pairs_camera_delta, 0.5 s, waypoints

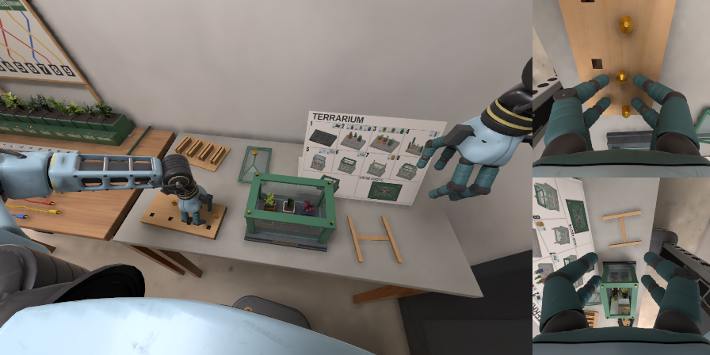R 351 1 392, 0 60 80, -15 79 -60, 60, tips 19 -38 131, 19 38 131, -19 38 131, -19 -38 131. L -218 120 645, 0 60 80, 24 -78 58, 30, tips 19 23 131, 19 -23 131, -19 -24 131, -19 23 131. Base. Head 15 53. Camera 635, 0 -60 -80

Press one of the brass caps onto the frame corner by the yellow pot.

R: position x=+0 y=+0 z=+0 rotation rx=-0.1 ry=+0.0 rz=+0.0 grip=+1 thumb thumb_x=+0 thumb_y=+0 thumb_z=+0 index index_x=+0 index_y=+0 index_z=+0 middle middle_x=+0 middle_y=+0 middle_z=+0 ring ring_x=+0 ring_y=+0 ring_z=+0 | L: position x=+0 y=+2 z=+3 rotation rx=+0.2 ry=+0.0 rz=+0.0 grip=-21 thumb thumb_x=+0 thumb_y=-9 thumb_z=+0 index index_x=+0 index_y=+9 index_z=+0 middle middle_x=+0 middle_y=+9 middle_z=+0 ring ring_x=+0 ring_y=-9 ring_z=+0 | base forward=+0 left=+0 turn_left=+0.0
